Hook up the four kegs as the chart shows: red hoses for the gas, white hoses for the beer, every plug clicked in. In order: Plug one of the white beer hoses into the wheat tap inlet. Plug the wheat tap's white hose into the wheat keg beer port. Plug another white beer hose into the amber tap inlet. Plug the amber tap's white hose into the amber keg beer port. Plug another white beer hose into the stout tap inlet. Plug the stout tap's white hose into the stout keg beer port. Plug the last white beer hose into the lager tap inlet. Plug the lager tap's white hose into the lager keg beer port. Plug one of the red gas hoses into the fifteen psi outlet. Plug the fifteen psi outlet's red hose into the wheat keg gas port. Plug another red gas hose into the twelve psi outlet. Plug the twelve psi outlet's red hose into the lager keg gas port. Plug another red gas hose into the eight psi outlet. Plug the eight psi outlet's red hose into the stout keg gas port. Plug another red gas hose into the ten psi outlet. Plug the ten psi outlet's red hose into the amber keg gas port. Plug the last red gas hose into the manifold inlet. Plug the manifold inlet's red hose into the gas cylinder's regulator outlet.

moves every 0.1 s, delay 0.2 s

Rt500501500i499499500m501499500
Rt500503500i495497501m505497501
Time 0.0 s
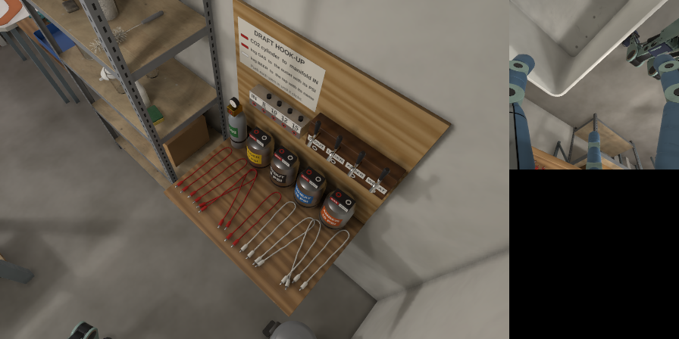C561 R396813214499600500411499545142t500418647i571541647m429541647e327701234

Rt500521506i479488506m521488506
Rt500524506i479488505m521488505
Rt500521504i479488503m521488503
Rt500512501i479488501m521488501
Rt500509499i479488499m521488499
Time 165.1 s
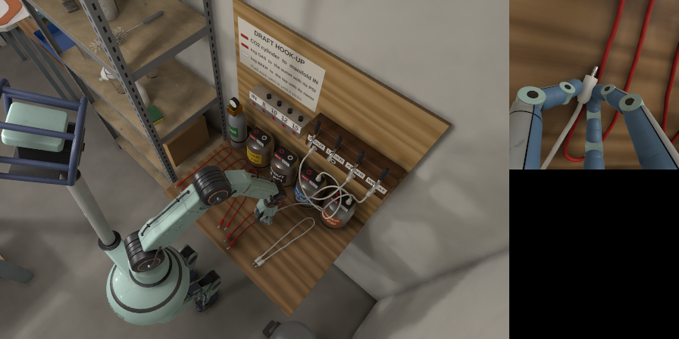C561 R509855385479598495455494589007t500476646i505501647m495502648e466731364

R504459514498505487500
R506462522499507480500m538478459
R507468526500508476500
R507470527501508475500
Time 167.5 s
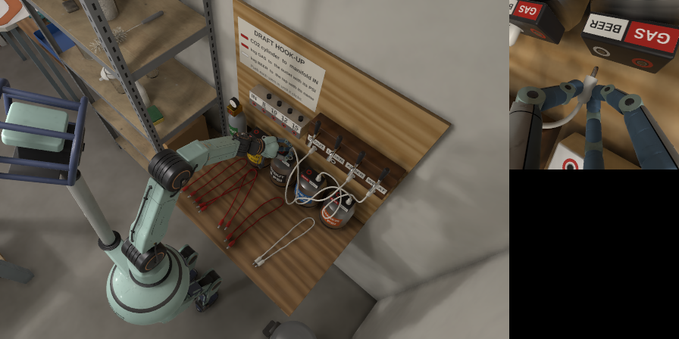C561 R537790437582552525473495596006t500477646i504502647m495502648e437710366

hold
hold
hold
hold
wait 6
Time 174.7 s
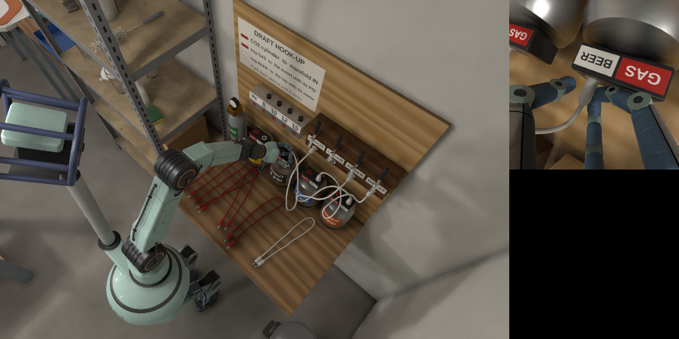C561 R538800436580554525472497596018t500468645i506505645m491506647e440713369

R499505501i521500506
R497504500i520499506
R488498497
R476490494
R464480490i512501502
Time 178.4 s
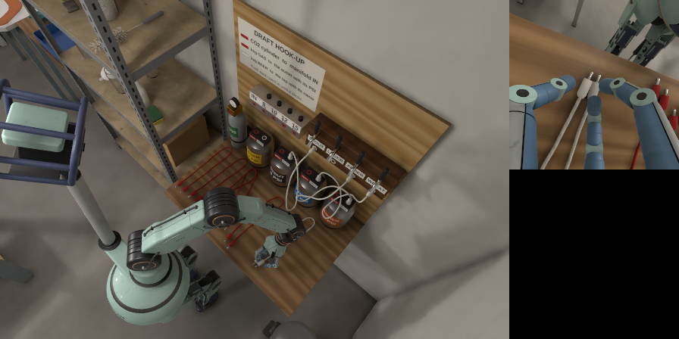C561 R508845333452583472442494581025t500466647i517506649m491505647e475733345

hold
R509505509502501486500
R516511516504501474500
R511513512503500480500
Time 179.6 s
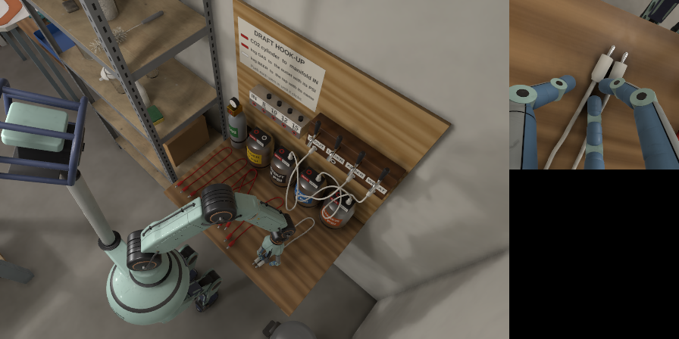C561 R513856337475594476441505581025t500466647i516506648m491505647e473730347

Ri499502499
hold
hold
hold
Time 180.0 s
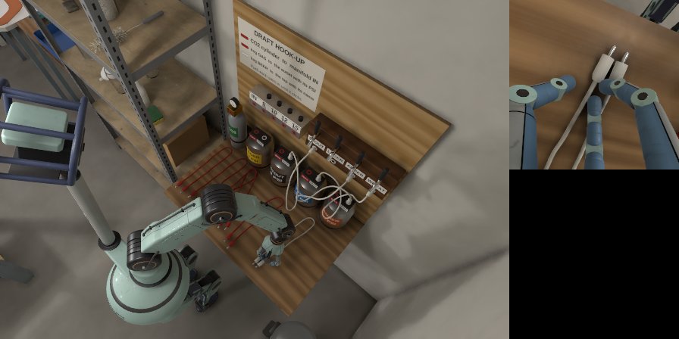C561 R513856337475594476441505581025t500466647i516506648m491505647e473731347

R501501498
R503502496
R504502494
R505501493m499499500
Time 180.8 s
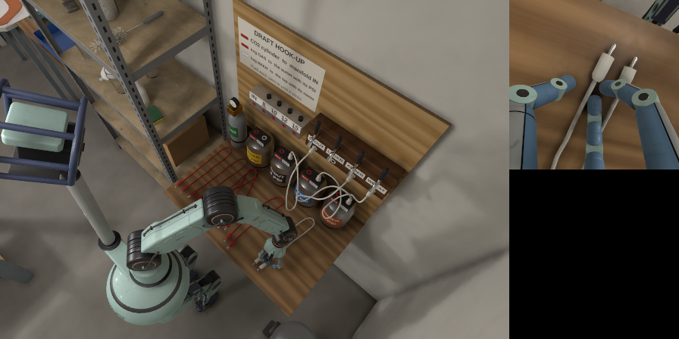C561 R515856334475594476441505581024t500466647i515507647m492505646e474732346

R501494498m498501501
R499488500500500501500m500501500
R495488496499500507500
R492491491498500513500
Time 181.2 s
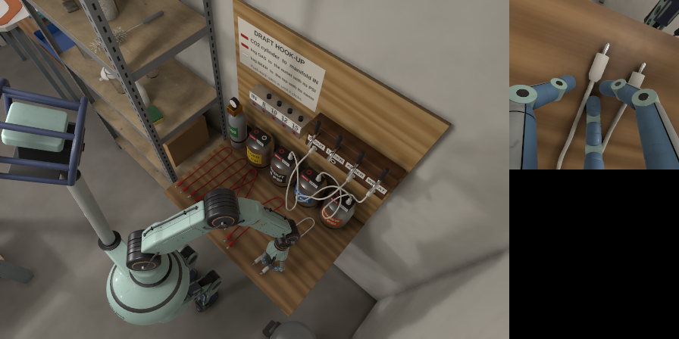C561 R517855332475594476441505581025t500466647i515507647m490505647e475732344

R490494490498500516500m501500500
R490495491497500516500
R493497494498500510500
hold
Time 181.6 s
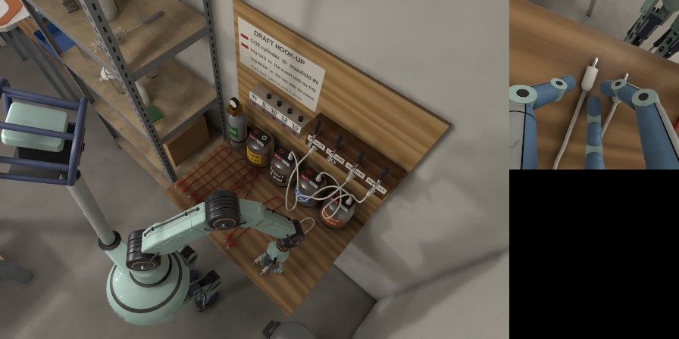C561 R514851329460588474441498581025t500466647i515508647m491505647e477734343

hold
hold
R498506502500493500500
R495511504500487500500
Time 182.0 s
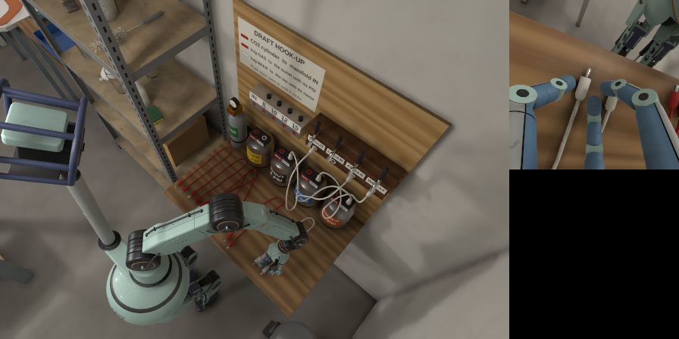C561 R512850327453584472442494581025t500466647i515508647m491505647e479737342

R496513504500490500500
R499511501
R500509500
R500507500
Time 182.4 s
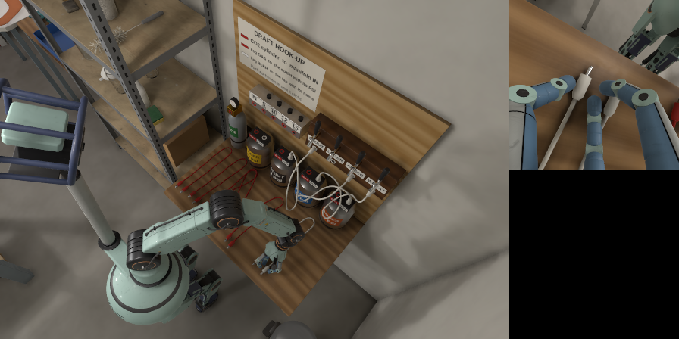C561 R510854328457584467432494573025t500466647i515508647m491505647e478737345

R500504500
hold
Rm498500501
Rm496499501
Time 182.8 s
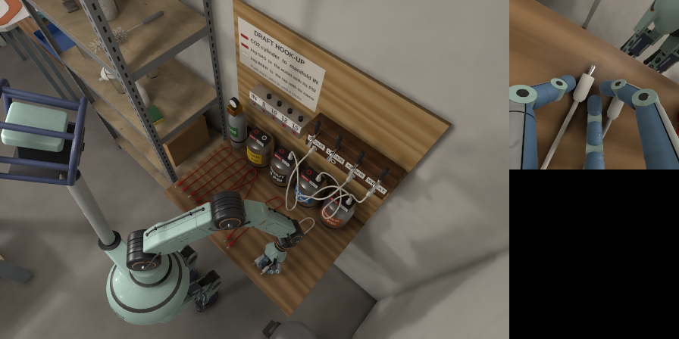C561 R510856328457584467432494573024t500467647i515508647m493505646e479739345

Rt500505500i494498499m503497500
R500502500
Rt500505500i494498499m504498500
Rt500505500i495497500
Rt500505500
Rt500506500i495497500
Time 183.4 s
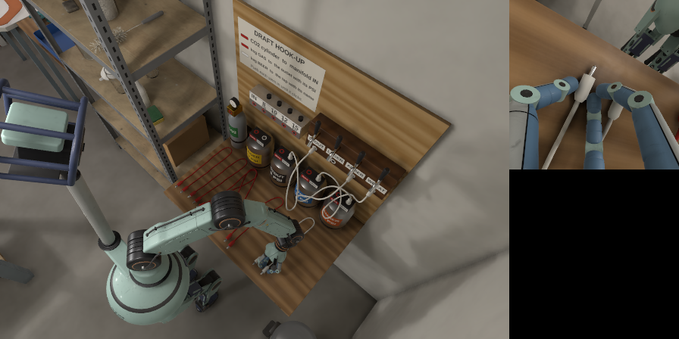C561 R511856328457584466432494573015t500470647i510506647m495503647e479739345

Rt500506500i495497499
Rt500509497i488494493m511494493
Rt500517492i478488483m522488483
Rt500523488i471484475m529483475
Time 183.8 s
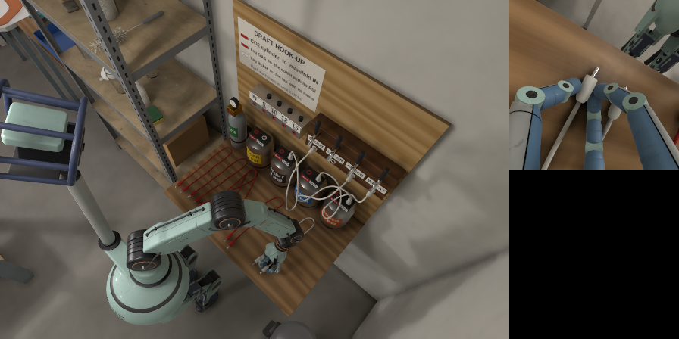C561 R511856328457584466432494573011t500474647i508504648m495503647e479739345

R500502500i472485476
Rt500522489i472485476m529483475
hold
R500499501t500525487i468483471m532481470
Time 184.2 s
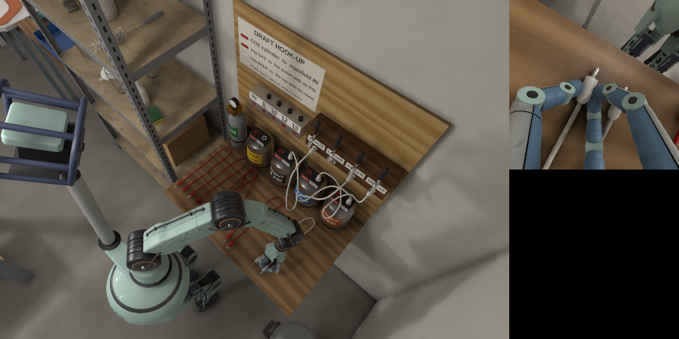C561 R511857328457584467432494573007t500477646i506502646m496502646e480739345

R503488503t500529484i465481465m536479464
R506474505t500527485i466482467m534480466
R508459508t500521490i471485476m528483475
R509450510501500500500i472486477m528484476
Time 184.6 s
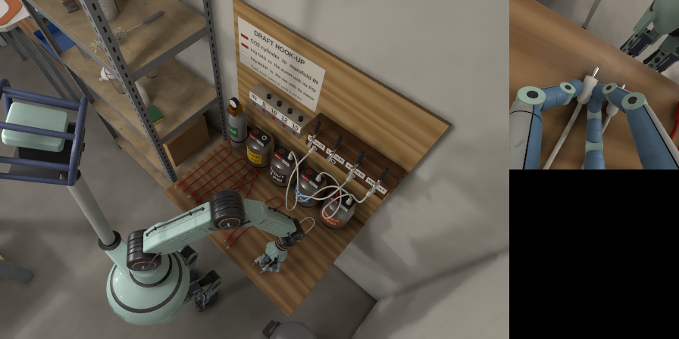C561 R512853329457584467432494573006t500477646i506502646m497502646e479738345

R510444510502500500500t500522489i470485474m529483473
R509443510502500500500t500525487i467483470m532481469
R508441510503500500500t500528484i465482465m535479464
R507442510503500500500t500529483i463481463m536479462
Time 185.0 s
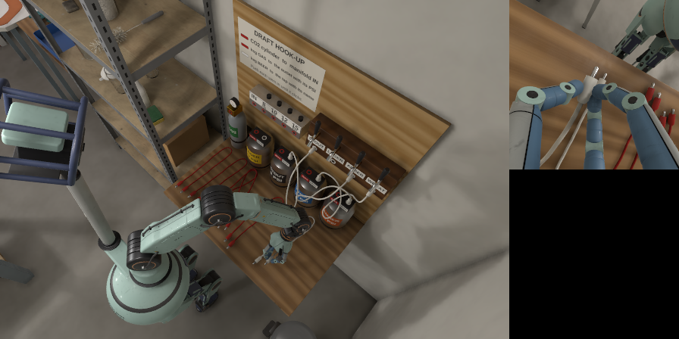C561 R516831333458585468432493573007t500477646i506502646m497502646e472729345

R507440510503500499500
R507441510504499499500
R507441509504499499500
R507442509504500498500
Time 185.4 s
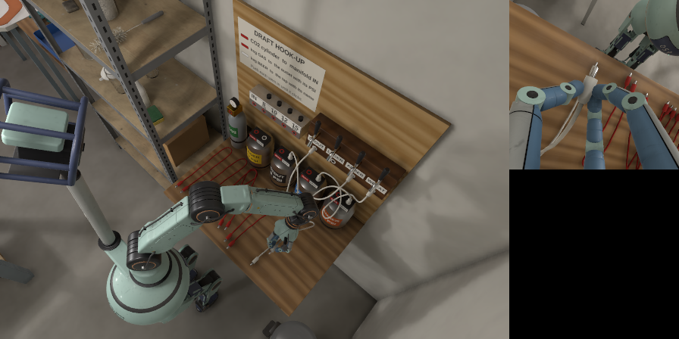C561 R519806338459587472431491572006t500478645i506502646m497503646e465721344

R507441510505501496500
R508441511506502495500
R509445512507508493500
R511449513508515490500
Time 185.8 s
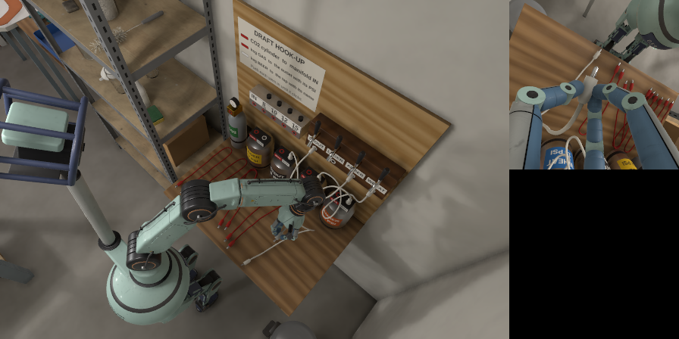C561 R522780342464591479431489571006t500478645i506502646m497503646e459716343

R511458513509523490500
R510466512509529491500
R509474510508532494500
R507479509508534497500
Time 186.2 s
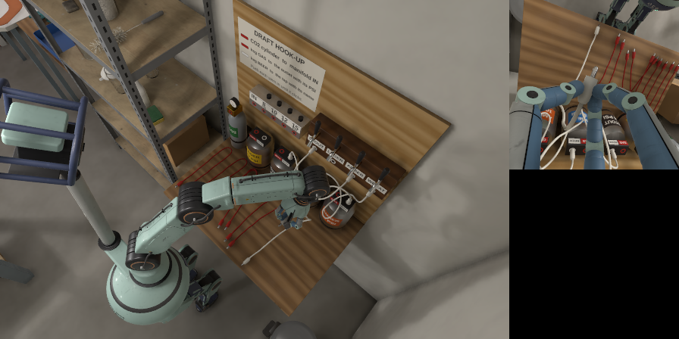C561 R527760349474597498450489586006t500478645i506502646m497503646e458714341

R506482508508533499500
R505482507508533501500
R505483506508534502500
R505484507508533503500
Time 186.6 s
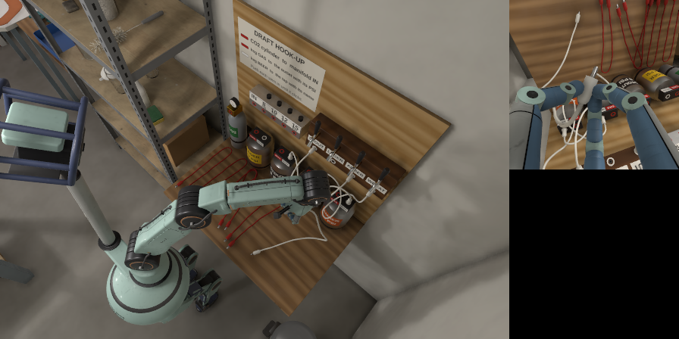C561 R530750353483597519496480598006t500478645i506502646m497503646e457713337

R505483507507532503500
R505483507507533503500
R505483506508533503500
R506482507508533502500
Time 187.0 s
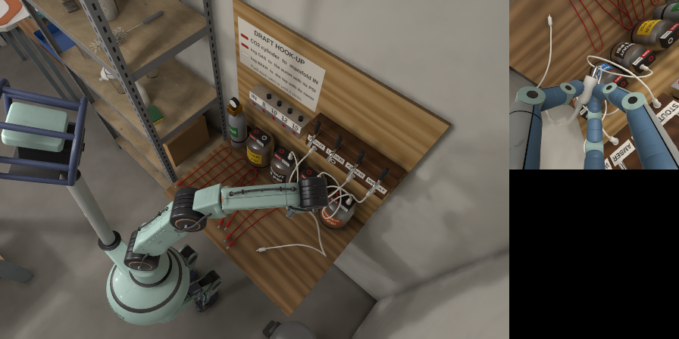C561 R533743357492593535544471585006t500478645i506502646m497503646e455711334

R507481508507533501500
R507481510507534500500
R507482511506534498500
R508483513505533496500
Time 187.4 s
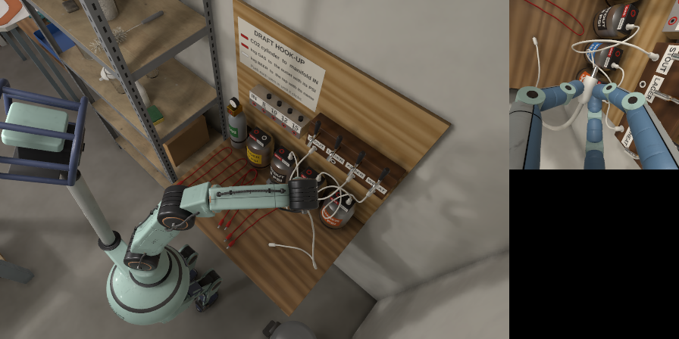C561 R536735360510589545580466550006t500478645i506502646m497503646e448706334

R510486515504532493500
R513490518503531490500
R514496520501529487500
R515501521499526485500
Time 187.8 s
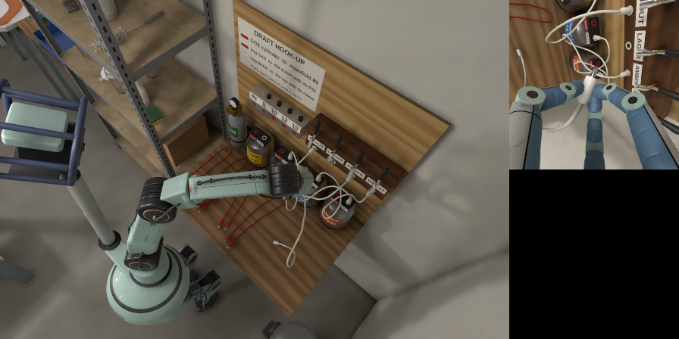C561 R541729366538584539591458504006t500478645i506502646m497503646e436701337

R515504522497521483500
R515507521495517483500
R513509520493512483500
R511510519492508485500
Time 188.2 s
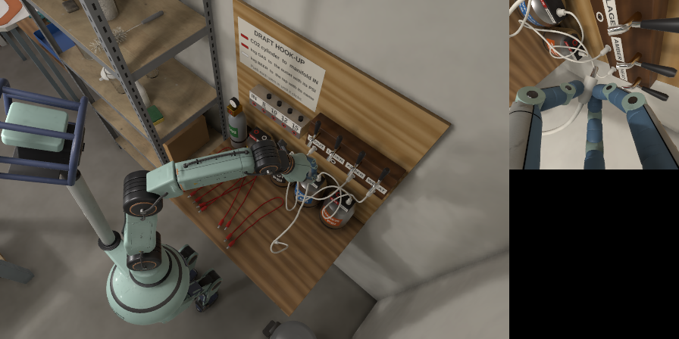C561 R549729374566573519575439474006t500478645i506502646m497503646e425698340

R508513517492506486500
R507515516492505487500
R505516513491504488500t500526486i465482467m534479466
R504518511491503489500t500523488i468484471m531481470
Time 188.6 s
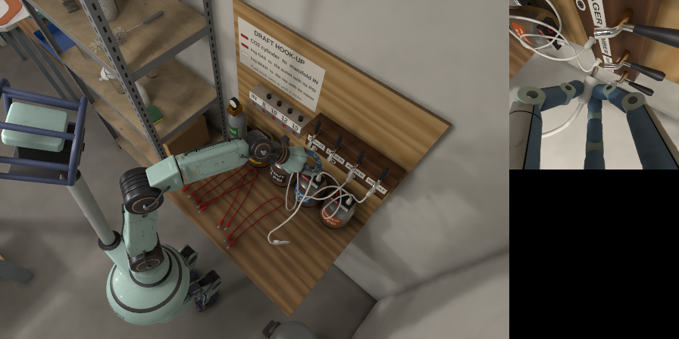C561 R553734381581558502557422474006t500478645i506502646m497503646e423698343

R503520510490503489500t500520490i472486476m528483475
R503522508490503489500
R504523508490503488500
R504524508490504486500
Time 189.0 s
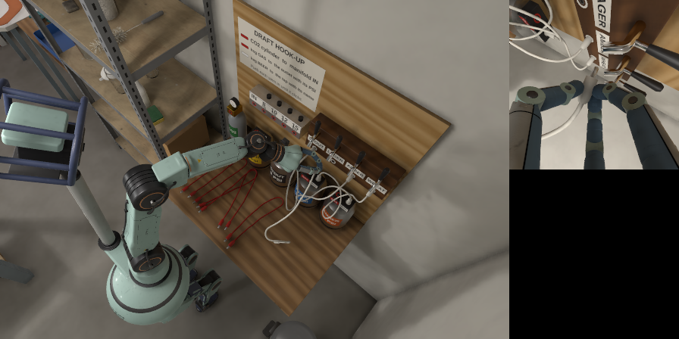C561 R555741386590543491542411483006t500478645i507502646m497503647e425699346

R505523510491503483500
R507524512493502481500t500522489i470485474m529482473
R510525515495501483500t500525487i467483470m532480468
R514527517497499486500t500527485i465482465m535479464
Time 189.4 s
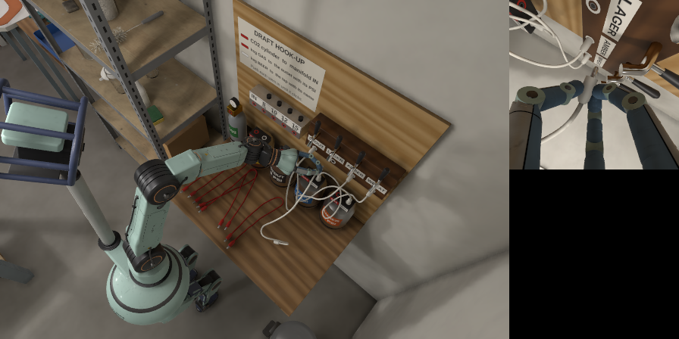C561 R557751389596521483520402495006t500478645i507502646m497503647e431702352

R516526515498499491500i465482467m534479465
R515521511i465482465m535479464
R509513506500500499500t500522489i469484473m530482472
Rt500520490i472486476m528483475
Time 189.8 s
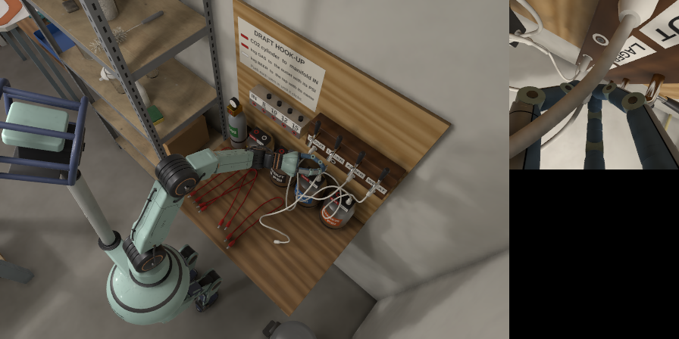C561 R563762396598504482504400499006t500478645i506502646m497503646e442711362

hold
hold
hold
hold
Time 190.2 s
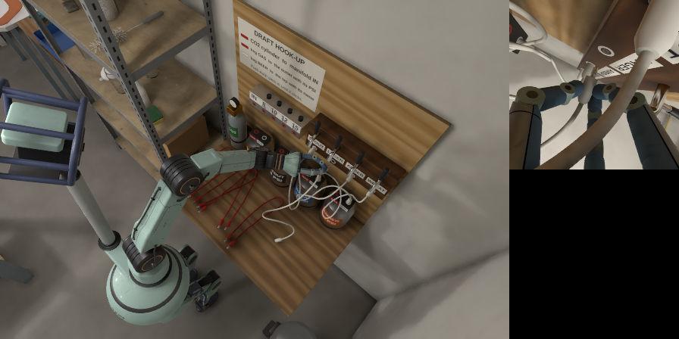C561 R565764397598503482503400499006t500478645i507502646m497503647e445713364

hold
hold
hold
hold
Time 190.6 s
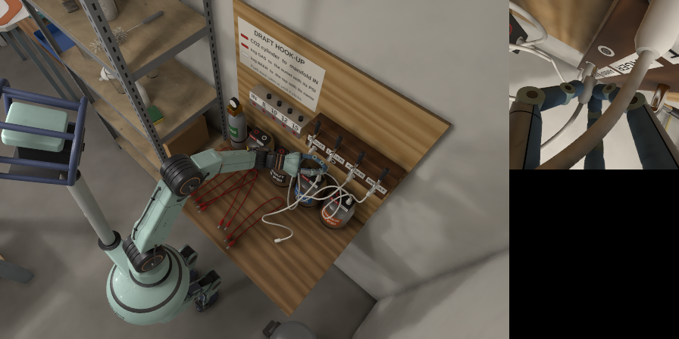C561 R565764397598503482503400499006t500478645i507502646m497503647e445713364

hold
hold
hold
hold
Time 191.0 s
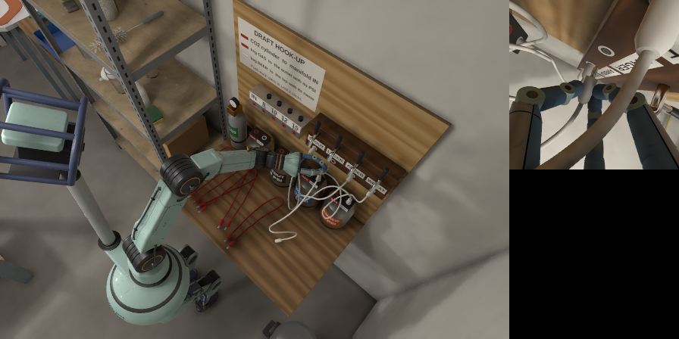C561 R565764397598503482503400499006t500478645i507502646m497503647e445713364

hold
hold
hold
hold
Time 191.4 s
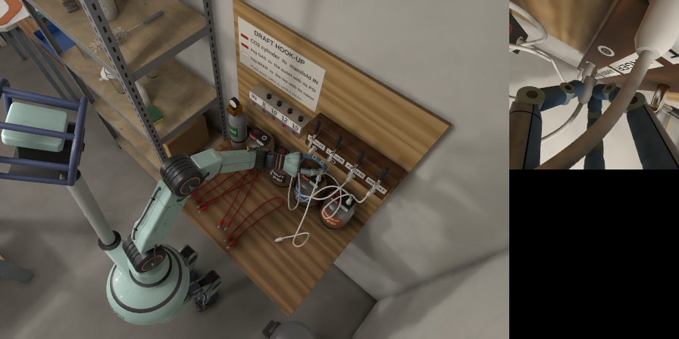C561 R565764397598503482503400499006t500478645i507502646m497503647e445713364

hold
hold
hold
hold
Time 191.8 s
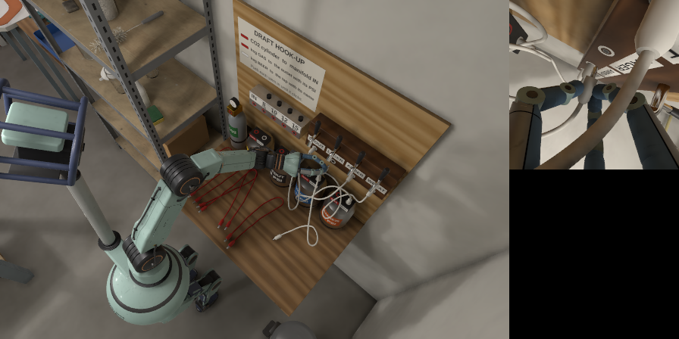C561 R565764397598503482503400499006t500478645i507502646m497503647e445713364

hold
hold
hold
hold
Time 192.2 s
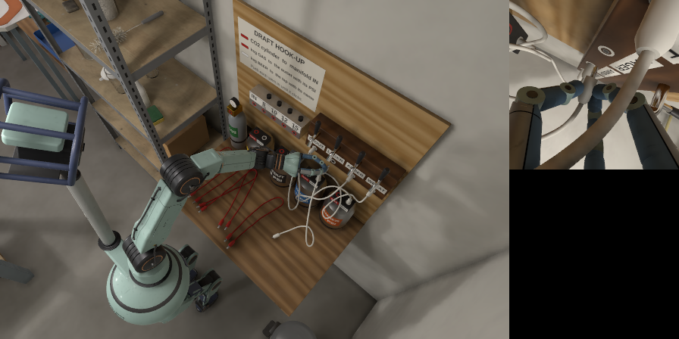C561 R565764397598503482503400499006t500478645i507502646m497503647e445713364

R503500503502500499500
R507500507504501499500
R509500509505502499500
R508500508505501499500
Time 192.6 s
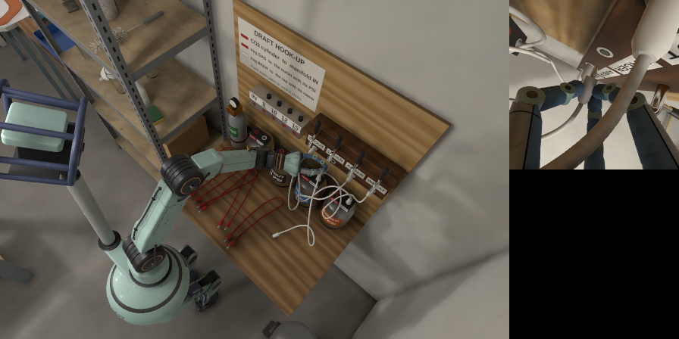C561 R566764398598503482502400497006t500478645i507502646m497503647e446714364

R506500506
R505499505
R504500504501501500500t500522489i470485474m529482473
R503500503t500525487i467483470m532480468
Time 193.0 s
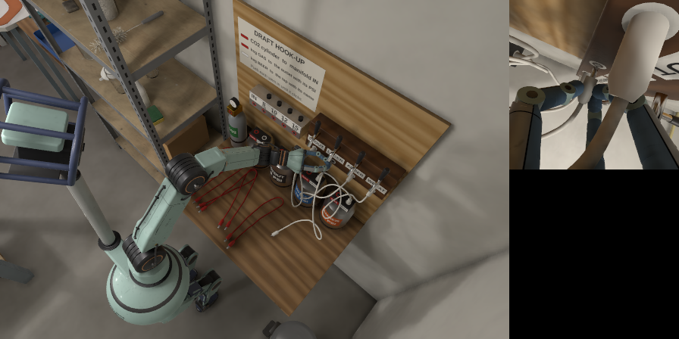C561 R569764401598503481501400491006t500478645i507502646m497503647e448717366

R502500502t500527485i465481465m535479464
Rt500529484i464481463m536478461
hold
hold
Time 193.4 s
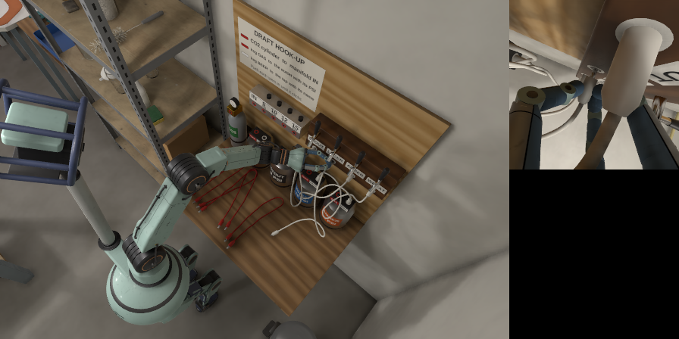C561 R569764402598503481501400491006t500478645i506502646m497503647e449718367

hold
Rt500528484
hold
hold
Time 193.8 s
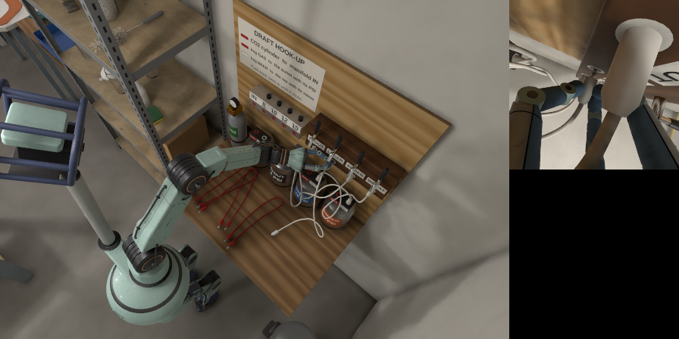C561 R569764402598503481501400491006t500478645i506502646m497503646e449718367

hold
hold
hold
hold
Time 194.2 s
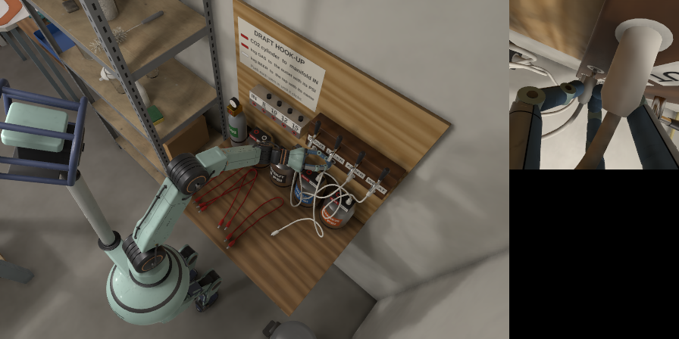C561 R569764402598503481501400491006t500478645i506502646m497503646e449718367

hold
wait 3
R503500502500499500500
R505500505500498500500
R507500507
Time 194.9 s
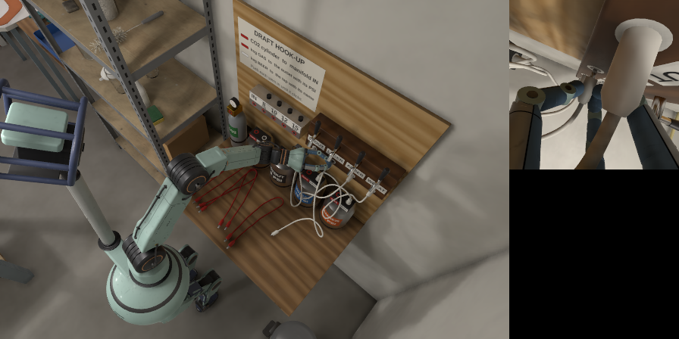C561 R569764402598503481501400491006t500478645i506502646m497503646e449718367

R508501508
R507501507500500500500
R508501508
R509501509
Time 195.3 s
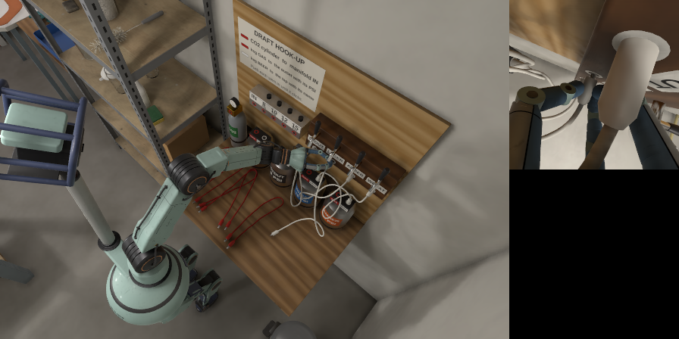C561 R571764403598503483501400491006t500478645i506502646m497503647e450718367

R509501509
hold
hold
hold
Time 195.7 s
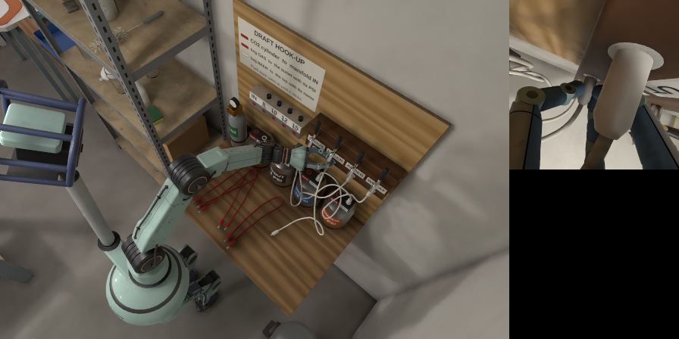C561 R572764404599503484502400491006t500478645i506502646m497503647e450719368

R507500506
hold
hold
R505501503
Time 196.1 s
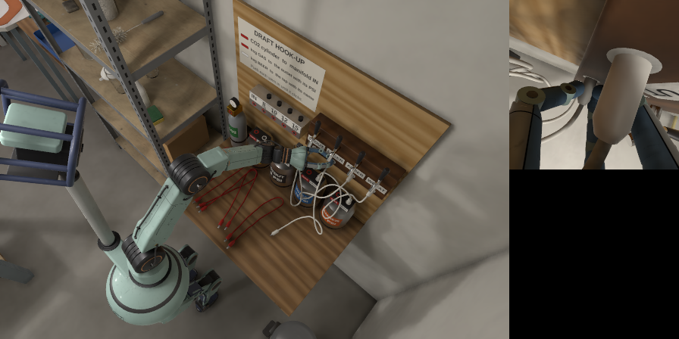C561 R572764404599503484502400491006t500478645i506502646m496503647e450719368

R503501501
R502501501
hold
hold
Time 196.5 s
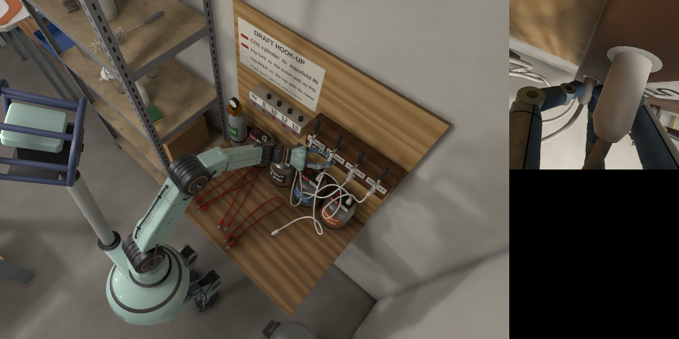C561 R571764404599503484502400491006t500478645i506502646m497503647e450719368

hold
Rt500493499i496499497m506495494
Rt500483499i503503500m495502500
Rt500484498m495502500
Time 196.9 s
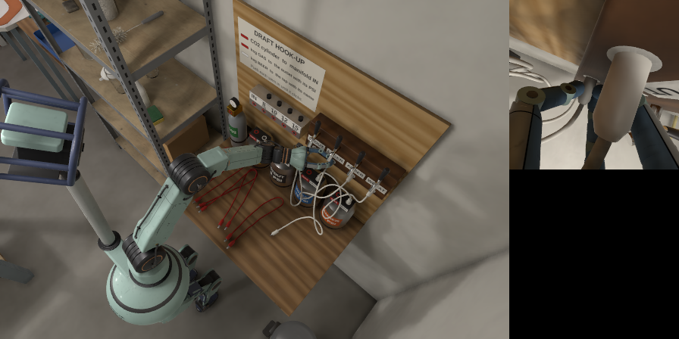C561 R571764404599503484501400491006t500478645i506502646m497503647e450719368

Rt500487500i501504501
Rt500501501i503504502m498500500
Rt500507502i504505503m498500500
Rt500508501i505504503m498499500
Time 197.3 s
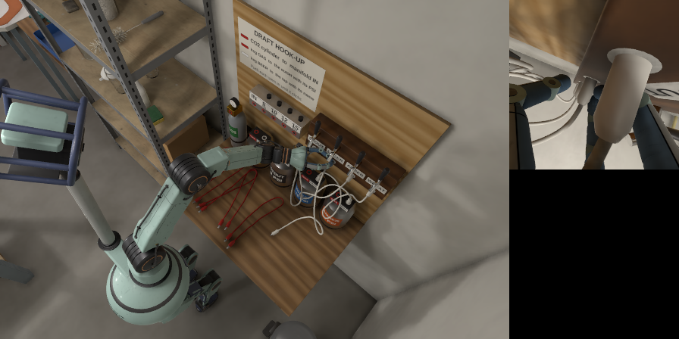C561 R571764404599503484501400491023t500460643i507505646m492505647e450719368

Ri506502502
Ri507500502m499498500
Ri507498501m500498500
Ri507497500m501498500
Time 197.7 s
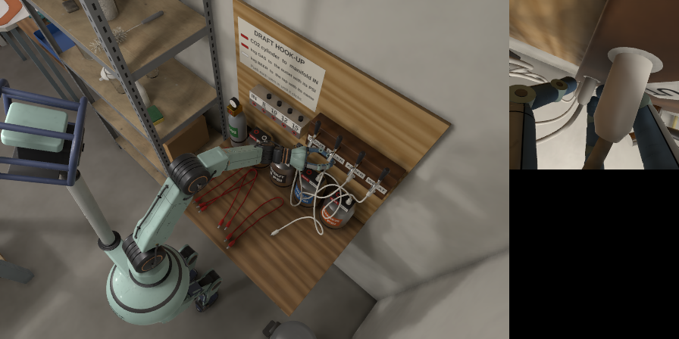C561 R571764404599503484501400491019t500469645i508507647m490505647e450719368

Ri506496500m503499500
R500501502m504500499
R489501503i506496502
R476500501i505498502m502501499
R463499490499501500500i500501501m500500499
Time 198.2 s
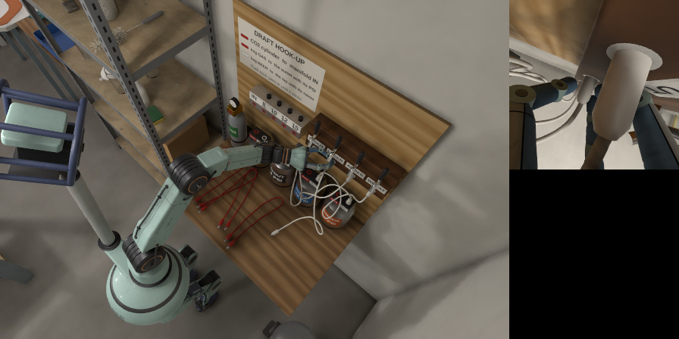C561 R571764404599503484501400491018t500469645i509504646m492504647e450719368

R456497477497502501500t500499501i496503500m498500500
R467492465487504502500t500498501i495503499
R482487457477507504500t500498501m498500501
R492485454471509506500
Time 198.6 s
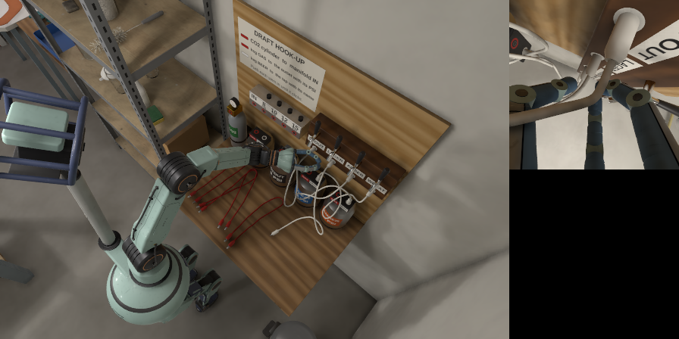C561 R557763400599503483502400493019t500469645i512503648m493505646e441711364

R494485456470510507500t500499501
R494487458470510508500
R493489459470509510500
R492491459470509512500
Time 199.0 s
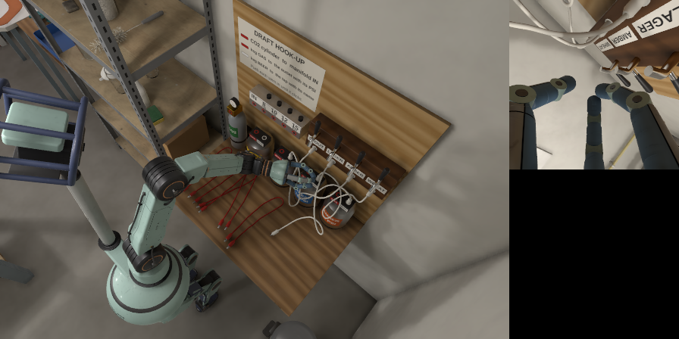C561 R551757381596501472510406531020t500467646i509505647m492505647e435705356

R490493461472509513500
R487496462473510515500
R486499464475510517500
R484503466477510520500
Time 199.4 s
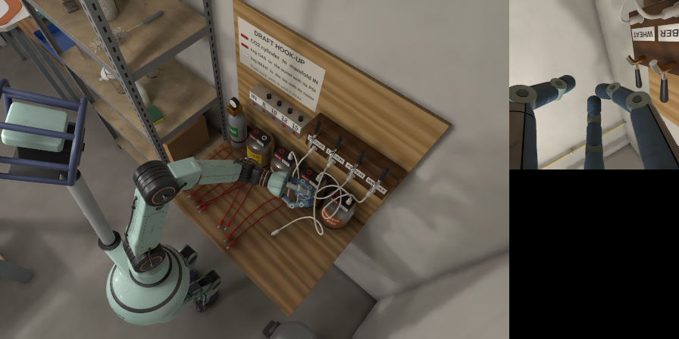C561 R548753363591502460530431566020t500466647i509505647m492505647e430701350

R483508467480510523500
R481515470483510525500
R481522475486510527500
R482528480489509529500
